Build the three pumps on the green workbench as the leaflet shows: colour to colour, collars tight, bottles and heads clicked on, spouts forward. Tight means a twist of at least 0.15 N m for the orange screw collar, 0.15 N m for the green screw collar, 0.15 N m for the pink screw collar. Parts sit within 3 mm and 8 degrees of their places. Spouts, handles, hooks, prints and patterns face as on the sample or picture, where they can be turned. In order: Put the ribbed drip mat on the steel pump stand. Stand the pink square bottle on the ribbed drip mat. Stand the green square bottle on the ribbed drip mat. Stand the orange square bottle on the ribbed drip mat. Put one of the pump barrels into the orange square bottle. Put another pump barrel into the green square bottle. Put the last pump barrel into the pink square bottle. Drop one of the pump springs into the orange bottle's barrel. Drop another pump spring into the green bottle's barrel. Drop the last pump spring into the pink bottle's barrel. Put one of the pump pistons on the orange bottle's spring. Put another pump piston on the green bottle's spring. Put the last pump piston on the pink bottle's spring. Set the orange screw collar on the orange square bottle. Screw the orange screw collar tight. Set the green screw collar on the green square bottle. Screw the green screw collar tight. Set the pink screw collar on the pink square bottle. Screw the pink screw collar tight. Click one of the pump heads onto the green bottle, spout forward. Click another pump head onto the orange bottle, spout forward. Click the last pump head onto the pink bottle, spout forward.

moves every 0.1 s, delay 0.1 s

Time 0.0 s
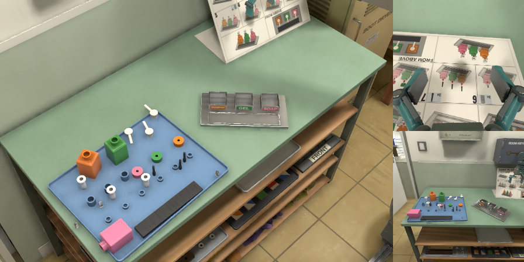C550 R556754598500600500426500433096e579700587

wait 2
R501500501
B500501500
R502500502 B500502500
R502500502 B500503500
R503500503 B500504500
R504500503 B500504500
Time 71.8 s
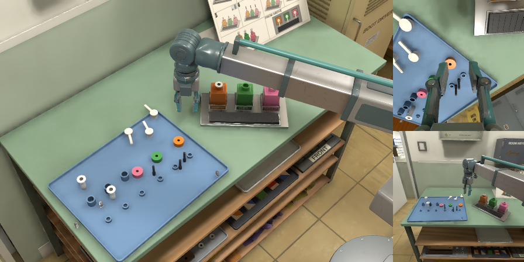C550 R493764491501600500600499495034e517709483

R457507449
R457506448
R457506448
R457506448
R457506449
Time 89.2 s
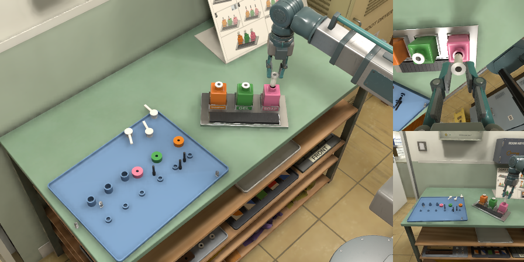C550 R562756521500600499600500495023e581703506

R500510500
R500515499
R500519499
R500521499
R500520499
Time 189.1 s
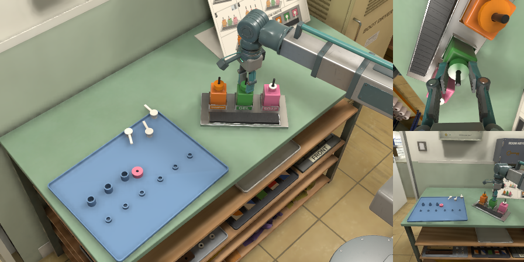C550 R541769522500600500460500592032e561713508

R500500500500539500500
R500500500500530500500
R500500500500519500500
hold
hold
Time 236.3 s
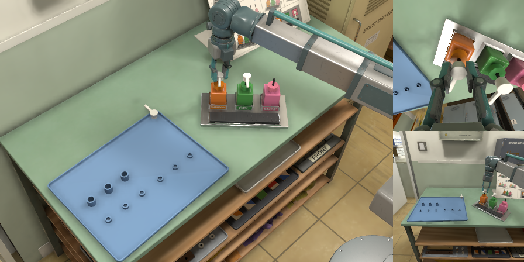C550 R520760523498600495592503538024e542705511

R500503500500500500500
R500503499502500500500
R500503499503500500512
hold
hold
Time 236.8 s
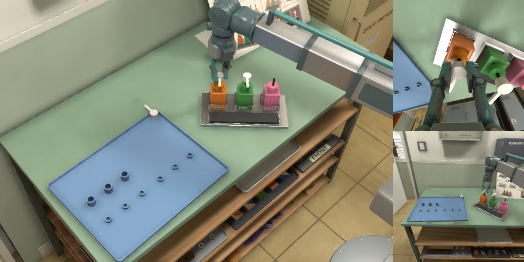C550 R520760522498600496592503538024e542706512

hold
hold
hold
R500498500
R500487500
R496475499
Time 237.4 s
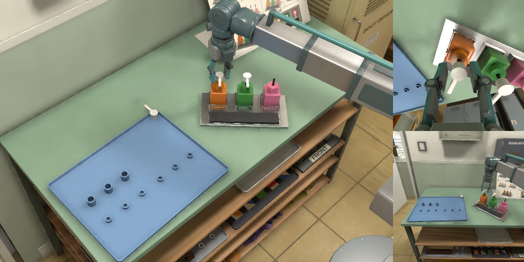C550 R520760522498600497592503538036e542706511

R480471495500501500500
R461475490501502499500
R444488485501502499500
R436502483501502499503
R434516483501503500500
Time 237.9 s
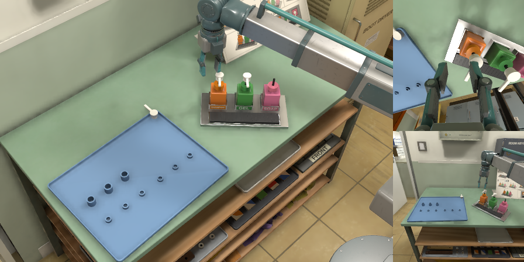C550 R509751520499600497593502537036e532698509

R436526484501503500500
R440535484501503500500
R443540485501502500500
R447546486501502500500
R451547487501502500500
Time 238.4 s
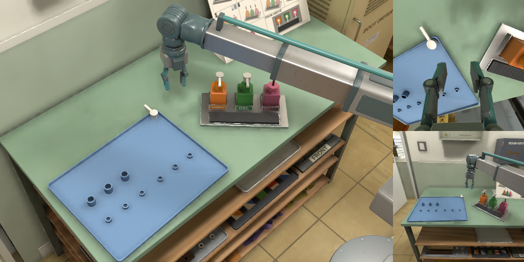C550 R481764512500600499594501533039e502710502

R463544490
R475536493
R488522496
R495511499
hold
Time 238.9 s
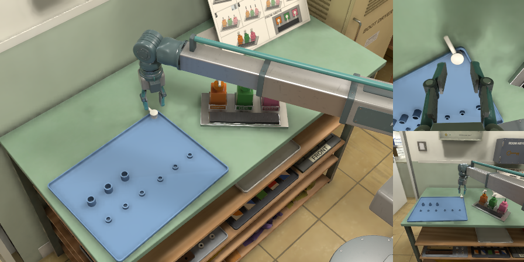C550 R468778509500600500595500532039e492721500

hold
hold
R501507500
R501514500
R501520500
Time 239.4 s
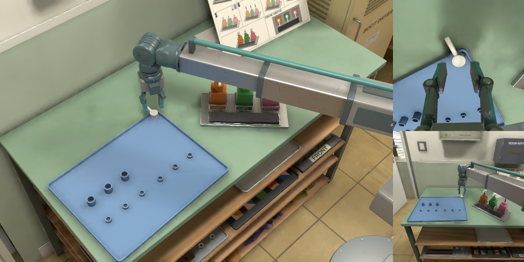C550 R468780509500600500595500532039e492723500

R500520500
R500515500
R500510500
hold
hold
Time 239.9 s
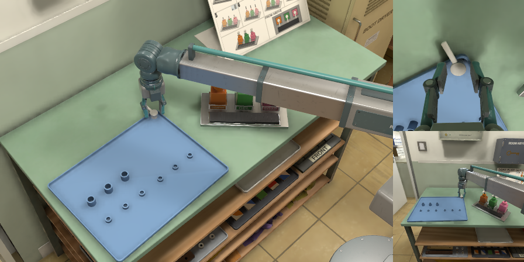C550 R468787509500600500595500532039e492729500

hold
R500500500500500500480
hold
hold
hold
hold
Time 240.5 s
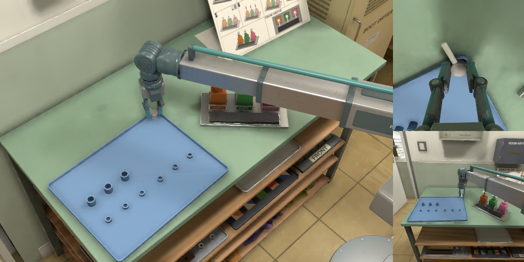C550 R468787509500600500595500532025e492729500

hold
R500494500500500500492
R500483500
R500466500
R501450500
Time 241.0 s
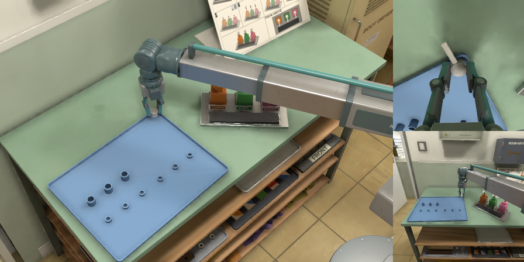C550 R468784509499600500595501532024e492728500

R504445500500501500500
R508449501500502500500
R511461501500507500500
R513472502500514499500
R513480502500520499500
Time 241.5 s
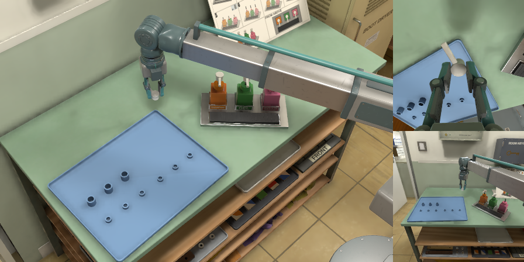C550 R471764509499600500596501527024e494710500

R515485502500523499500
R516488502500524500500
R518489502500524500500
R519490502500524500500
R520491502500524500500
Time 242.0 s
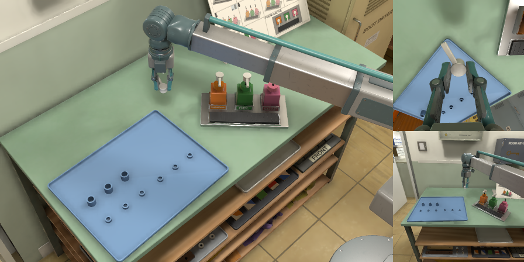C550 R477758510500600500600500494024e500704501

R520492503500524500500
R520492503500524500500
R520492503500524500500
R520492503500525500500
R520492503500525500500
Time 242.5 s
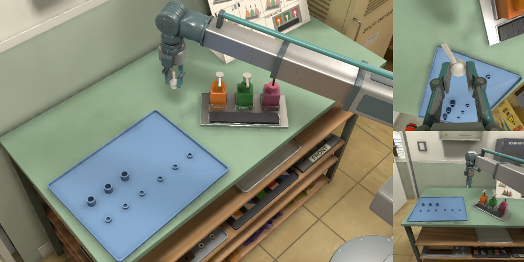C550 R486754511500600500592500460024e508701501

R520492503500524500500
R521493502500524499500
R521494502500524499500
R521494503500524500500
R520494503500524500500
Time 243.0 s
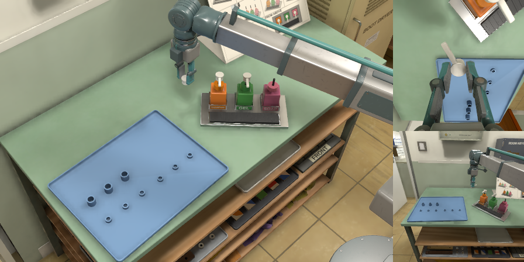C550 R495751512500600500572500430024e516698502

R520494503500524500500
R520495503500524500500
R520495503500524500500
R520495502500524500500
R520495502500525500500
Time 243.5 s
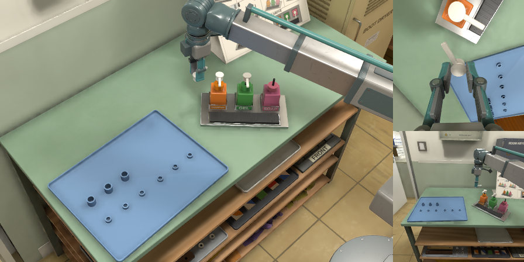C550 R503749514500600500543500410024e525696503

R521496502500525500500
R521497503500524500500
R521497503500524500500
R520497503500524500500
R520497503500524499500
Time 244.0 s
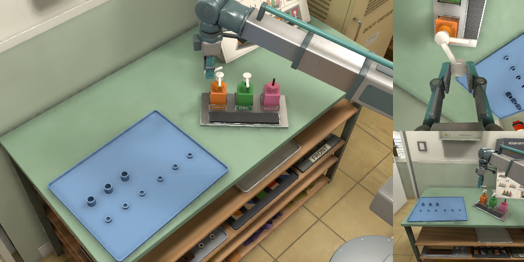C550 R512747515499600500509500400024e533695503

R520498503500524499500
R520498503500524500500
R520498503500524500500
R521498503500524500500
R520498502500524500500
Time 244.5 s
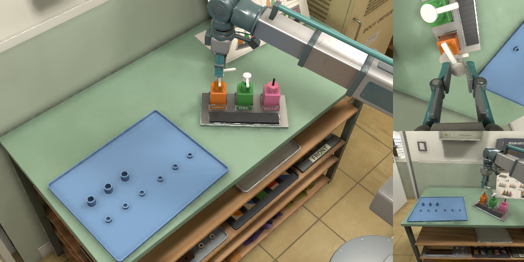C550 R520747516500600500474500404024e541694504

R520499502500525500500
R520499502500525500500
R521500503500524500500
R521500503500524500500
R521501503500524500500
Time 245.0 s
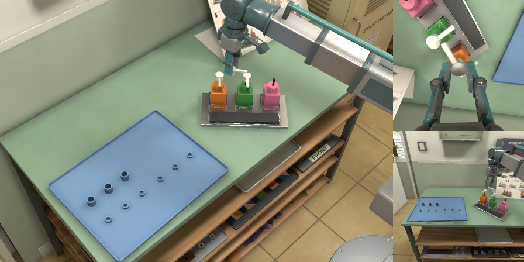C550 R529746517500600500441500419024e549694504

R520501502500524500500
R520501503500524500500
R520501503500524500500
R521502503500524500500
R520502502500524500500
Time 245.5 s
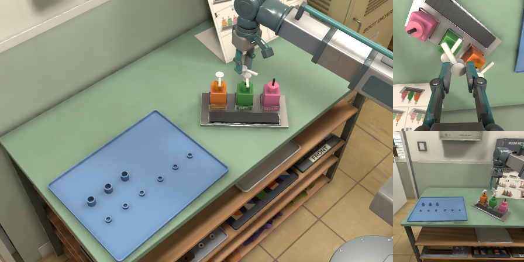C550 R537746518500600500417500444024e558694505

R520502502500525500500
R520502503500525500500
R521503503500524499500
R521503503500524500500
R520504503500524500500
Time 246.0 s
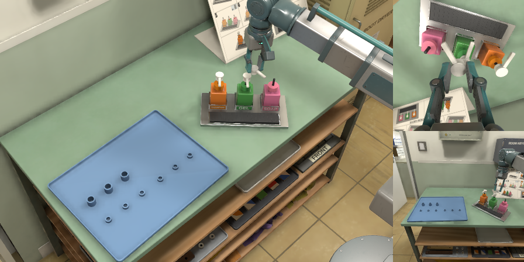C550 R546747519500600500403500477024e566695505

R520504503500524500500
R520504503500524500500
R520504502500524500500
R520504502500524500500
R520505503500525500500
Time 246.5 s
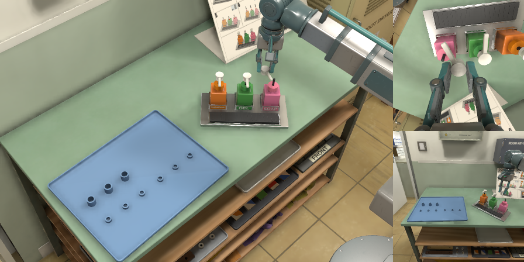C550 R555749520500600500401500516024e575697505

R520505503500525500500
R518507502500521500500
R513511501500515500500
R508512501
R503509501500504500500
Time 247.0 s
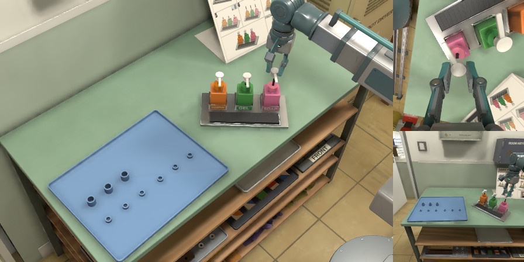C550 R562753521500600500409500542024e581700505

hold
R500501500
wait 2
R500502500499500499500
R500504500499501498500
R500506500
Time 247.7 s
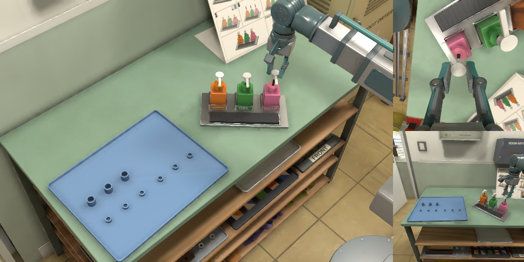C550 R562754521500600500410501544024e581702506

R500506500500501499490
R500507500
R500508500
R499510500
R499513500
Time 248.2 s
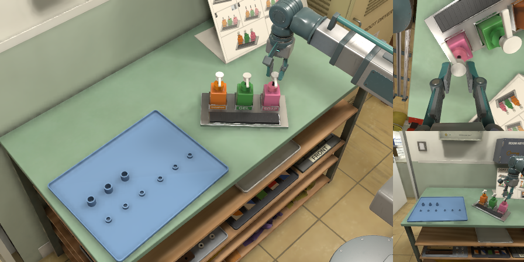C550 R562756521501600500410501544024e581703506

R499514500
R500515501
R500512501
R500513501
hold
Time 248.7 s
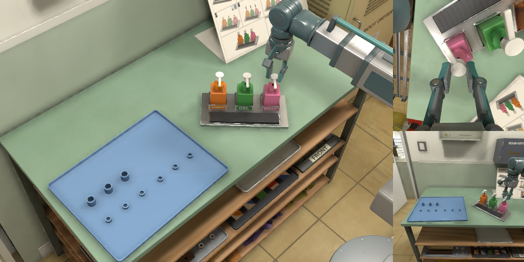C550 R562758521501600500410501544024e580705506

hold
R500509500
R501505499
R501502500497500500500
R501499501495499500500
R500499501493499500500
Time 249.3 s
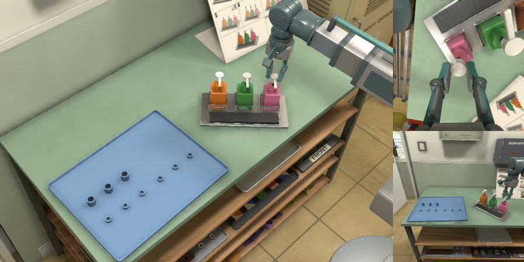C550 R562758521501600499410501544024e581704506

R500499501494500500500
R500501500497500500500
R500503499500500500500
R500503499502500500500
R500502499503500500512
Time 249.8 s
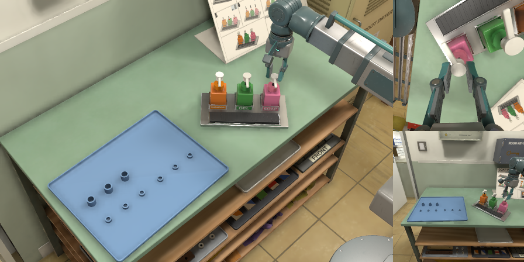C550 R562758522501600494410503544024e581704509

R500502499
hold
hold
R500499500
R500491500
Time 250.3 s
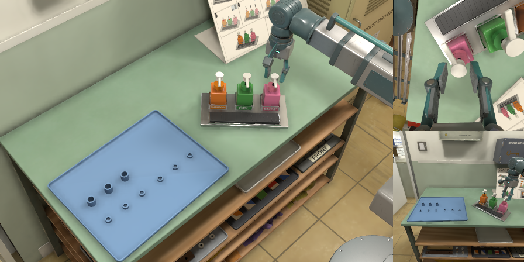C550 R562758521501600496410502544036e581705508

R500480500
R500464500
R500453500
R500452500
R500458500
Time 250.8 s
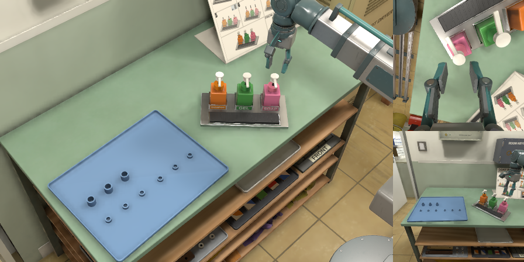C550 R562746521501600496410502544036e581696508

R500473500
hold
R500496500
hold
hold
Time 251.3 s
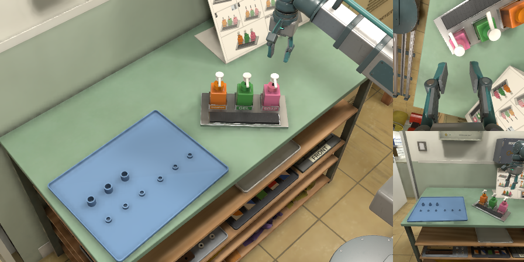C550 R562737521501600496410502544036e580687508

hold
hold
hold
hold
hold
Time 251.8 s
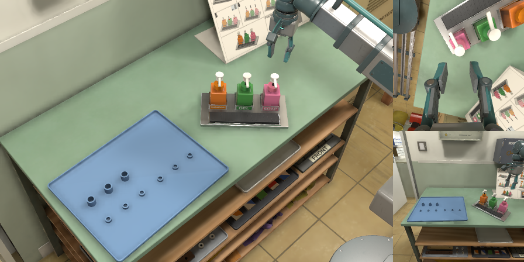C550 R562737521501600496410502544036e580687508

hold
hold
hold
hold
hold
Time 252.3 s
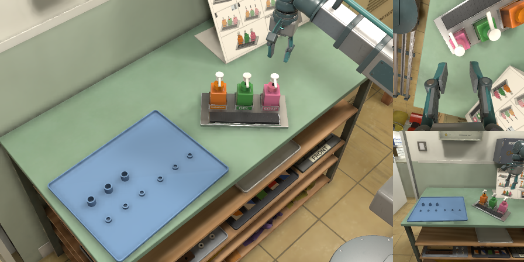C550 R562737521501600496410502544036e580687508

done
